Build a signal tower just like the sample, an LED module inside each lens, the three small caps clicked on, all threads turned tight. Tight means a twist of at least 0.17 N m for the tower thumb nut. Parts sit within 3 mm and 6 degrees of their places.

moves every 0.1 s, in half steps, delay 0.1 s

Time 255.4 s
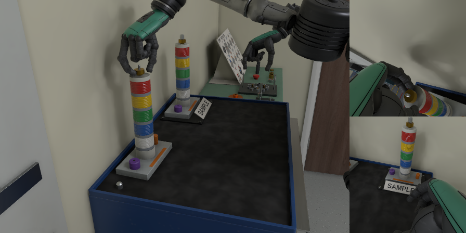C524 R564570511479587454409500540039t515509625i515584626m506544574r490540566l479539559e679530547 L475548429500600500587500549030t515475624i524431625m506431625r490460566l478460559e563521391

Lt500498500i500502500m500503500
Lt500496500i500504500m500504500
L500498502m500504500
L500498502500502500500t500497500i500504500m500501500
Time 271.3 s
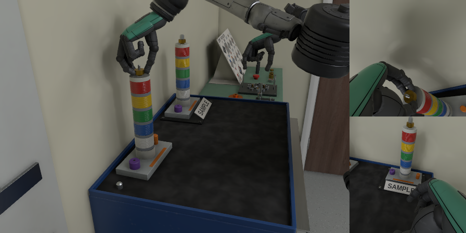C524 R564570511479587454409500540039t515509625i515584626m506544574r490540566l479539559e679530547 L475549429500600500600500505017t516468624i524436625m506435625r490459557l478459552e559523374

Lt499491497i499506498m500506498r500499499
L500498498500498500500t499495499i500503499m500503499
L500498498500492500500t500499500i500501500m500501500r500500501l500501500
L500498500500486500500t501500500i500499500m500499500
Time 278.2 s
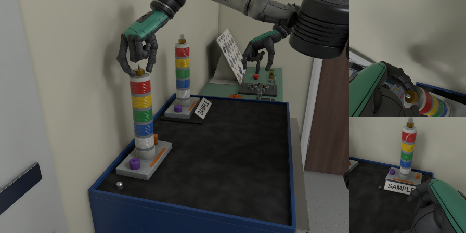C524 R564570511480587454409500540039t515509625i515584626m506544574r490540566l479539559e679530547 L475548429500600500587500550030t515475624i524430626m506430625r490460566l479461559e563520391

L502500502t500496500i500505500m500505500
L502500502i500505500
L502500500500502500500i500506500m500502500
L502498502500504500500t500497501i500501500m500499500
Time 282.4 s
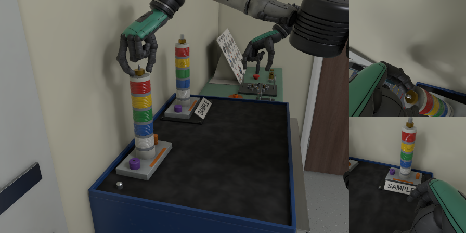C524 R564570511479587454409500540039t515509625i515584626m506544574r490540566l479539559e679530547 L475548429500600500587500550031t515476624i524431625m506430625r490459566l478460559e563520392

L503500504t500498500i500502500m500504500l501501501
L505500505t500496500i500504500m500505500
L503500504500502500500m500505500
L500500500500504500500t500497500i500504500m500501499
Lt500497500i500499500m500500499
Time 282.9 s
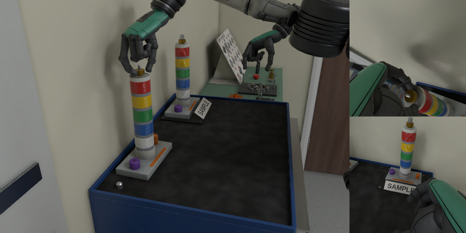C524 R564570511479587454409500540039t515509625i515584626m506544574r490540566l479539559e679530547 L475548430500600500587500549025t515473624i524433625m506434626r490459566l479461560e563520392

L502500502502502500500
Lt499497500
Lt499497500
Lt500499500i500502500
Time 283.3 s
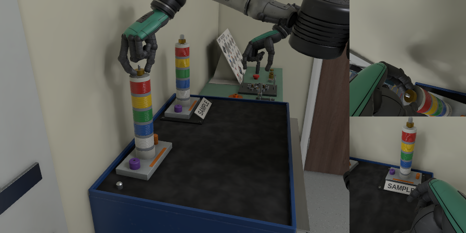C524 R564570511479587454409500540039t515509625i515584626m506544574r490540566l479539559e679530547 L475548430500600500588500548023t515470624i524432625m506433625r490459566l479461560e563520390

L500498500t501497499i500503499m500503499r500500499l500500499
L500498500500498500500t501499499m500502499
L500498500500496500500t500504500i500499500m500499500
Lt500507501i500497501m500497501r500500501
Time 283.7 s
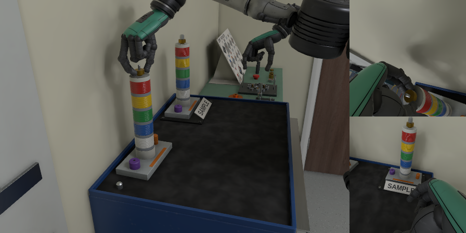C524 R564570511480587454409500540039t515509625i515584626m506544574r490540566l479539559e679530547 L475548430500600500587499549020t515469623i524434625m506433625r490459565l479461559e563520391

Lt500507501i500497501l500500501
Li500498500m500498500
hold
Lt500497500i500503500m500502500
Lt500494500i500505500m500505500
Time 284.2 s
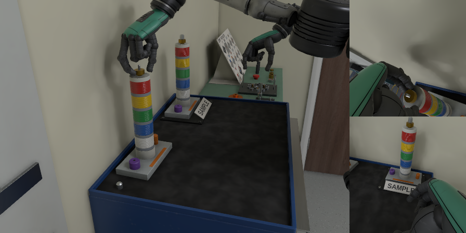C524 R564570511479587454409500540039t515509625i515584626m506544574r490540566l479539559e679530547 L475548430500600500587500549031t515476624i524431625m506430625r490459566l479461560e563520391

Lt500494500i500505500m500505500
L500500498500502500500t500495500i500506500m500505500
L500500500500504500500t500499499i500502499m500502499
L502500500500504500500t500494498i499503499m500503498r500500498l500499498
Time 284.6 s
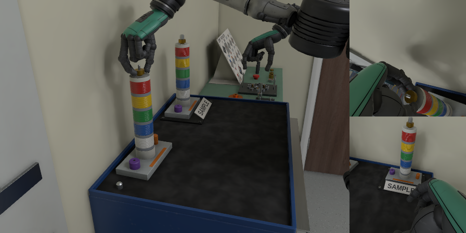C524 R564570511480587454409500540039t515509625i515584626m506544574r490540566l479539559e679530547 L475548429500600500588500548020t515470624i524436626m506435626r490459566l479461560e563520391

Lt501488496i499505498m500505497r500500497l501500497
Lt501485495i498508497m500507497r500500497l501500497
Lt501487496r500500497l501499497
Lt501487496i499508498m499508498r500500497l501499497
Lr500500497
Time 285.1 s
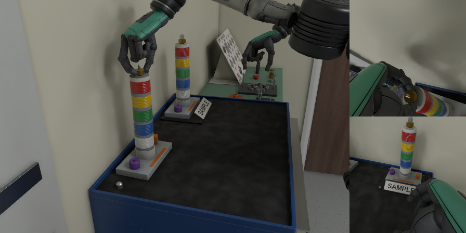C524 R564570511480587454409500540039t515509625i515584626m506544574r490540566l479539559e679530547 L475549430500600500588500547017t515468623i523436625m506435625r490459563l479461556e563520390

L502498500500506500500r500500497l500500498
L500498500500520500500m500507497l500500498
L500498498500534500500r500499497l500500498
L502498498500538500500t501491497i499506498m501505498l500499498
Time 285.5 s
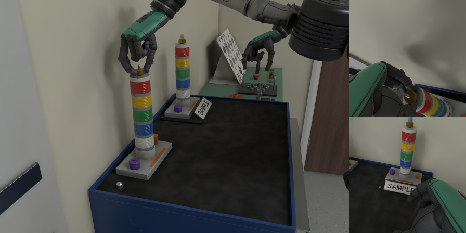C524 R564570512480587454409500540039t515509625i515584626m506544574r490540566l479539559e679530547 L475548429500600500591500541017t515468623i524436625m505436625r490460559l479460553e562521387

L502498498500534500500e492498457
L500498500500524500500t498489497i499507498r499499499
L500498500500516500500t497487496i498508498m500505498l500499499
L500498500500514500500t497486496r499499499
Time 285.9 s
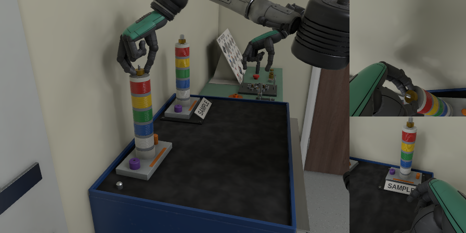C524 R564570511480587454409500540039t515509625i515584626m506544574r490540566l479539559e679531547 L475548429500600500598500518017t518468624i524436625m506437625r490458557l479459551e560521378

L500498500500496500500r500499499
hold
hold
hold
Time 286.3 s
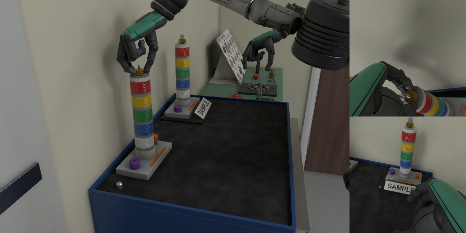C524 R564570511479587454409500540039t515509625i515584626m506544574r490540566l479539559e679531547 L475548429500600500598500518017t516468624i523436625m506436625r490457556l478458551e560521378

hold
L502500500500504500500t498483494i499510497m500507497
L502500502502508500500t500473489i498515495m500512495l500500501
L502500500502518500500t500472488m499513494
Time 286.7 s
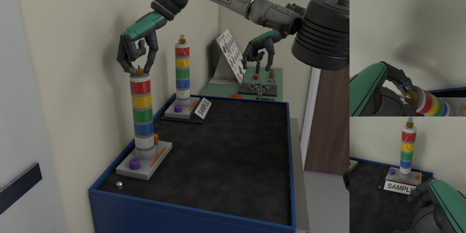C524 R564570511480587454409500540039t515509625i515584626m506544574r490540566l479539559e679531547 L475548429500600500599500516017t516468624i524436625m506436625r490457556l478458551e560521377

L502500500500528500500t500472488i498516494m499514494
L500500500500532500500
L500498498500532500500
L500498500500520500500
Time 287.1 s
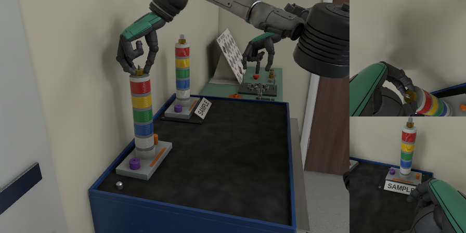C524 R564570511479587454409500540039t515509625i515584626m506544574r490540566l479539559e679531547 L475548429500600500600500496015t516467624i524437625m505437624r490457556l478458551e559523372

R500500500 L500500500500508500500
hold
hold
L500500500500510500500
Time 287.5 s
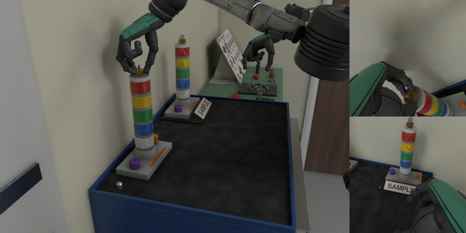C524 R564570511479587454409500540039t515509625i515584626m506544574r490540566l479539559e679531547 L475548429499600500599501490015t516467624i525437625m505437624r490457556l478458551e559523371

L500500500500520500500
L500500498500524498500
L500500498500522498500
L500500498500512500500t498472488
